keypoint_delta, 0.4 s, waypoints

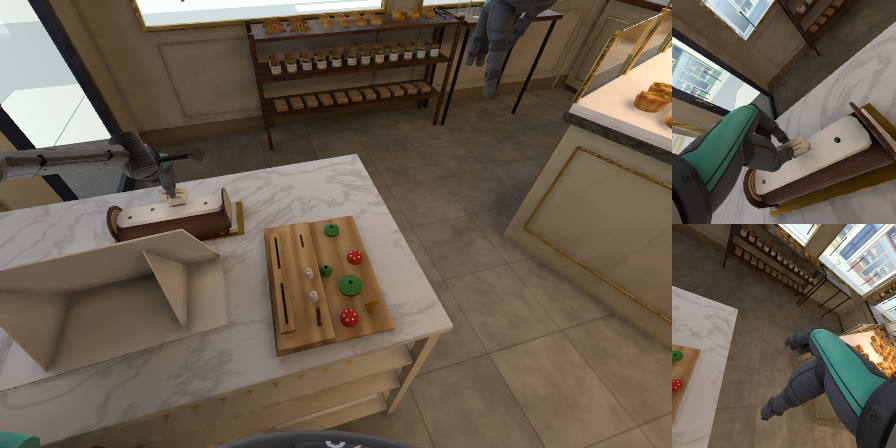R 222 186 485, 0 100 0, 12 0 99, 96, tips 15 -12 123, 21 106 124, 4 106 125, -13 107 122, -28 104 102. L -406 500 569, -15 99 5, 31 9 -95, 0, tips 16 -38 124, 17 -53 125, 6 -45 63, -11 -43 56, -22 -42 50. Base. Camera 627, 0 74 68, 100 0 0

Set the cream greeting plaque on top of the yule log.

R500501500500499499500499499 L498502501501500498499500498t502488496i501512496m500501501r500500500l501501501 B500500500
